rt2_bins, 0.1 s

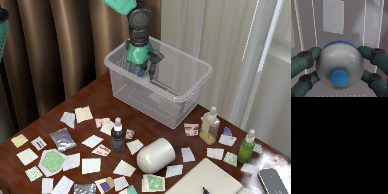R 82 622 57, 5 6 -100, 76 -65 0, 48, tips 19 -32 147, 18 32 147, -18 33 146, -18 -32 146. Camera 1154 497 1014, -71 10 -69, 9 99 5

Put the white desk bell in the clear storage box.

0 128 128 121 128 128 128 188 128 128 128 128 128 128 128 128 128 128 128 128
